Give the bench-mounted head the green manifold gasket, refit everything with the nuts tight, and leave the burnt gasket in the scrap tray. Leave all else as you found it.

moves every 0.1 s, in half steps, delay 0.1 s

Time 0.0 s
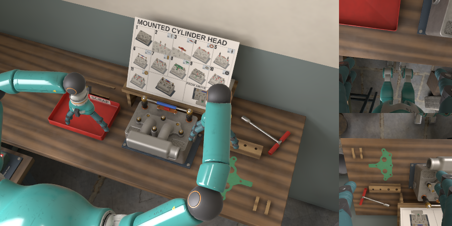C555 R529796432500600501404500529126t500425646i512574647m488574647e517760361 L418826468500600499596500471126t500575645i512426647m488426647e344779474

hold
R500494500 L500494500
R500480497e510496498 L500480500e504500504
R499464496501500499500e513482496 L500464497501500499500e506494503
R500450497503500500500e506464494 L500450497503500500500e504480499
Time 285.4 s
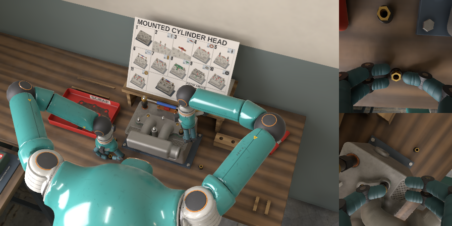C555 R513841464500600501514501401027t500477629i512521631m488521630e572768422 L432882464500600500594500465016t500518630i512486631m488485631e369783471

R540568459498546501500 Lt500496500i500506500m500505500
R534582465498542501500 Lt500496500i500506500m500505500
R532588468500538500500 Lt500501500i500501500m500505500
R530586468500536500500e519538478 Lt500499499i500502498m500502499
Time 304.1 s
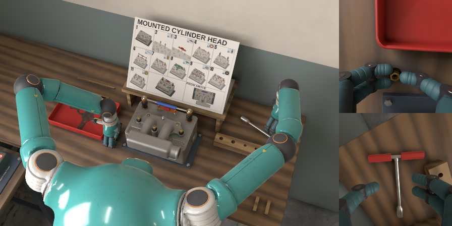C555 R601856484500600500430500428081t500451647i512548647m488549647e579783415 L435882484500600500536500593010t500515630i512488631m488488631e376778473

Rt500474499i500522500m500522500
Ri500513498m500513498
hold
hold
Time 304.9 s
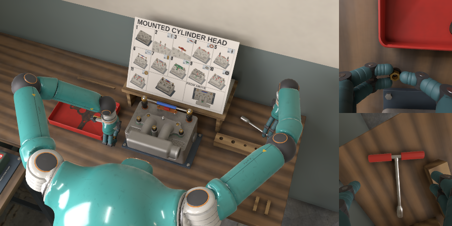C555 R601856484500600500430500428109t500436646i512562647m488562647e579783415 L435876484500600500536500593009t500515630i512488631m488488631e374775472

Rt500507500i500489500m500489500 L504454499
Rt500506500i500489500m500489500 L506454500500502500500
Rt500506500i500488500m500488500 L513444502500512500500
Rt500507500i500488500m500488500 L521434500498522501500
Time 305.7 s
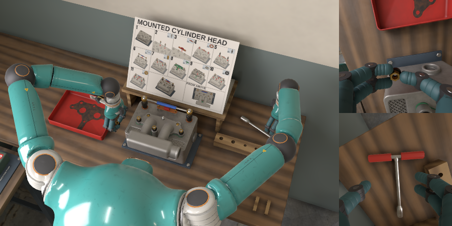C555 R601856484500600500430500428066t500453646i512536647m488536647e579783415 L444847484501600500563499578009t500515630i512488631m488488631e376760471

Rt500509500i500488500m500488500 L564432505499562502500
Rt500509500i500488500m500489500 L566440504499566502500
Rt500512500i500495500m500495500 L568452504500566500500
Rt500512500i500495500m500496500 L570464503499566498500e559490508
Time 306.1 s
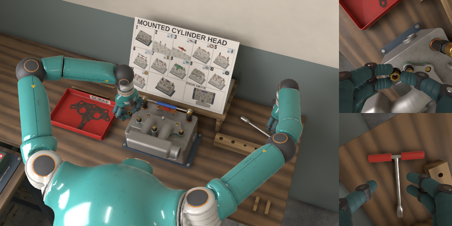C555 R601856484500600499430500428043t500464646i512523647m488523647e579783415 L459834485500600500592500540009t500515630i512488631m488488631e387757473

Rt500513500 L570480505500566500500
Rt500502499i500497499m500497499 L568490505500566500500
Rt500505498i500495499m500494499 L568492505500568500500
Rt500503499i500499500m500499500 L566494506500566500500
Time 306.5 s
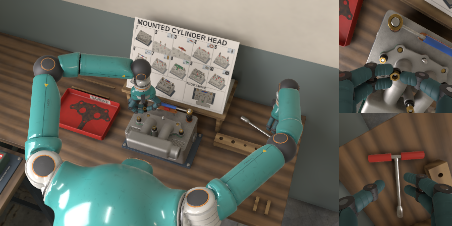C555 R601856484500600500430500428031t500473645i512520646m488520646e579783415 L474830487499600499600501491009t500515630i512488631m488488631e401758475

Rt500508498i500497499m500497499 L564498505502564499500
Rt500510498i500495499m500496499 L557504502502558499500
Rt500499500i500501500m500501500 L538518502499538498500
Rt500498502i500503501m500503501 L521534502499520498500
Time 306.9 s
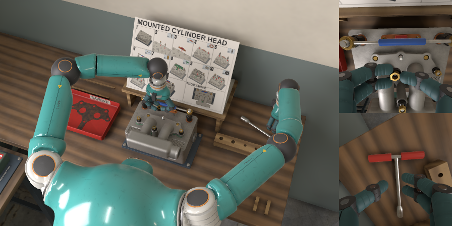C555 R602856484500600500430500428018t500481644i512517646m488517645e579783415 L485832487500600500588500453009t500515630i512488631m488488631e412762475

L509544502
L502544501
L500528500
L500510500
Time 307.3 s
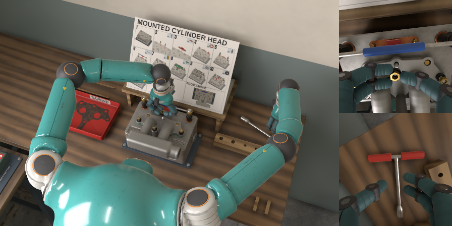C555 R601856484500600499430500428026t500477646i512520647m488521646e579784415 L487840487500600500587500450009t500515630i512488631m488488631e414766476

hold
hold
L500510500
L501518498
L501518498
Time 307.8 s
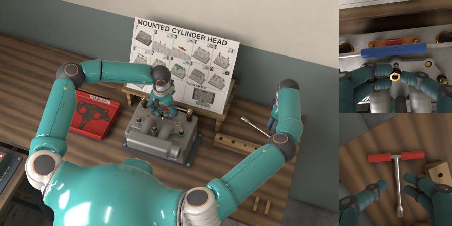C555 R601856484500600500430500428026t500478646i512520647m488521646e579783415 L487842487500600500587500450009t500515630i512488631m488488631e414767476

L502512499
L500508500
L500506500
L500506500
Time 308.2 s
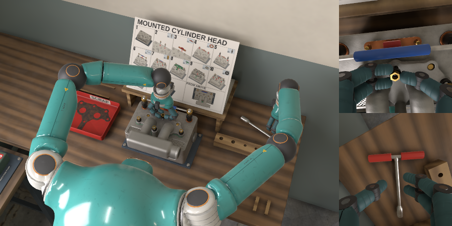C555 R601856484500600500430500428026t500478646i512520647m488521646e579783415 L487844487500600500587500450009t500515630i512488631m488488631e414768476

Lt500494496i500506496
L500504500
L500504500
L499506498e503496497
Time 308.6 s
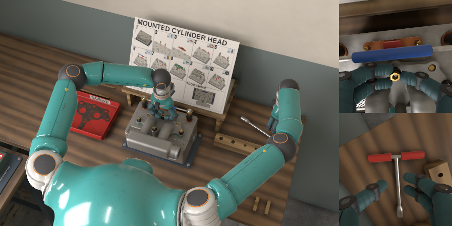C555 R601856484500600500430500428026t500478646i512520647m488521646e579783415 L487845487500600500587500450010t500515630i512489630m488488631e414769476

L500506500
L500506500
L500512500
hold
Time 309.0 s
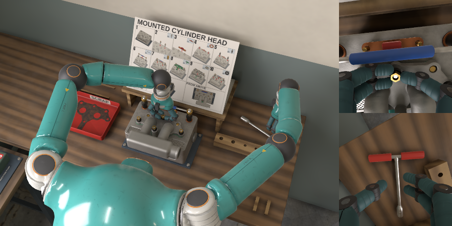C555 R601857484500600499430500428026t500478646i512520647m488521646e579784415 L487846487500600500587500450009t500515630i512489629m488488631e415769476

L500502500
hold
hold
Lt500496498i500502499m500503499
Lt500500501i500501500m500501500
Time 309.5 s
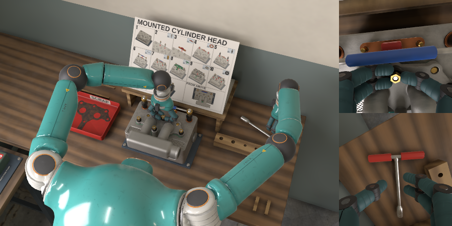C555 R601856484500600500430500428026t500478646i512520647m488521646e579783415 L487847487500600500587500450009t500515630i512489629m488488631e415769476

Lt500502500i500498500m500498500
Lt500503500i500497500m500497500
Lt500505500i500495500m500495500
Lt500507500i500491501m500491500
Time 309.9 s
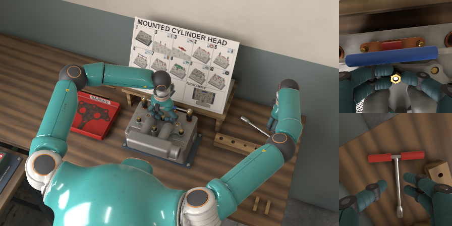C555 R601856484500600499430500428026t500478646i512520647m488521646e579783415 L487847487500600500587500450013t500517630i512488630m488487631e415769476

hold
Lt500503500
Lt500501499i500497500
hold
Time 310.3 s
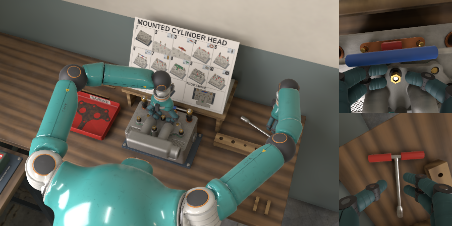C555 R601856484500600500430500428026t500478646i512520647m488521646e579783415 L487847487500600500587500450027t500523630i512480631m488479631e415769476

hold
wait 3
R492520502502498501500 L500480500
R487540504503496503500 L498460501
R490552501503496503500 L494452500
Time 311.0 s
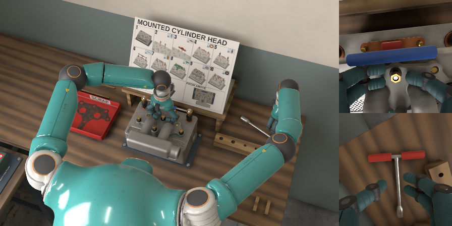C555 R600860484499600501431500427026t500478646i512520647m488521646e579786415 L487843487500600500587500450027t500523629i512479630m488478631e414767475

R496554499 L485452498
R499554498 L468444499
R500550500 L453436497
R498540501 L443432496
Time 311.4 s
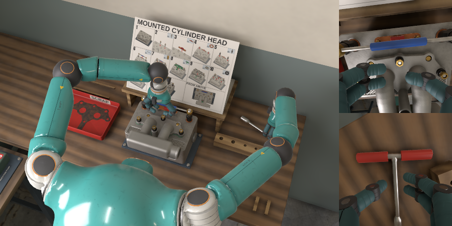C555 R600871484498600501432500427026t500478646i512520647m488521646e577793416 L482833487501600500587500450027t500523629i512479630m488478631e407760475

R498532501 L440430494
R500518500 L441430496
R502506499 L441432496
L443434496
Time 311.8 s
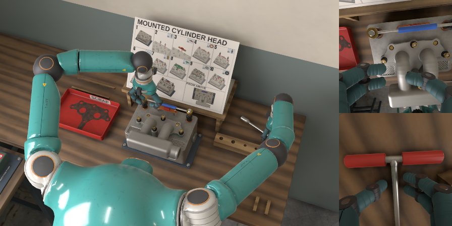C555 R599876485498600502432500427025t500478646i512520647m488521646e575795417 L469817486501600500587500450027t500523629i512479630m488478631e393752472

L447438496e453466480
L458450498
L468464499
L483480499
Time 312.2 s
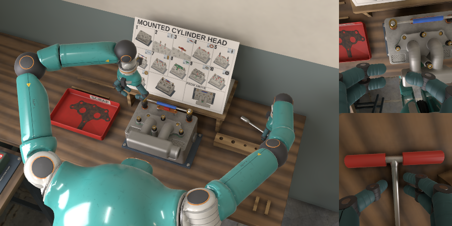C555 R599876484499600502432500427026t500478646i512520647m488521646e576795417 L458805485501600500587499450027t500523629i512479630m488478631e384747469

hold
hold
hold
hold
Lt500500501i500500501
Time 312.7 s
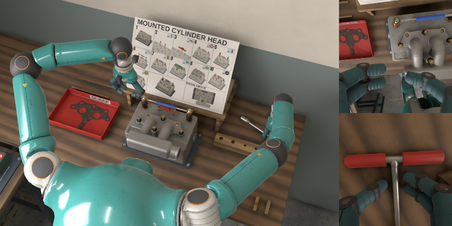C555 R600876484499600502432500427025t500478646i512520647m488521646e576795417 L457804485500600500587500450028t500523629i512479630m488478631e384747468

Lt500505506i500494506m500494505
Lt500520515i500478515m500478515
Rt500500499 Lt500540517i500459517m500459517
R500502500 Lt500541511i500455510m500455510
Lt500533502i500468502
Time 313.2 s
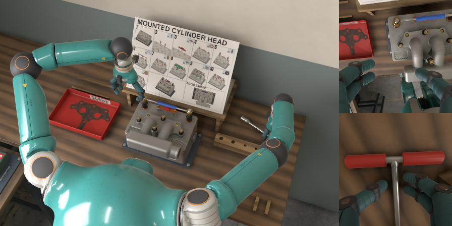C555 R600876484499600502432500427025t500478645i512520646m488521646e576795417 L457804485500600500587500450098t500557648i512442649m488442649e384747468

Lt500518498i500484498m500484498
Rt500500501i500501500
hold
Rt500502501i500497500m500496500 Lt500496500i500503500m500504500
Rt500504500i500496500m500495500 Lt500488500i500512500m500512500
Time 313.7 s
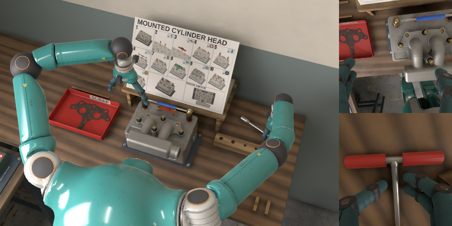C555 R600876484499600501432500427025t500478645i512521646m488521647e575795417 L457803485500600500587500450126t500575646i512426647m488426647e384747468

Rt500505500 Lt500488500
Rt500505500i500496500m500495500 Lt500490499i500510499m500510499
Rt500505500i500496500m500495500 Lt500493499i500510499m500510499
Rt500505500i500496500m500495500 Lt500494500i500511500m500511500
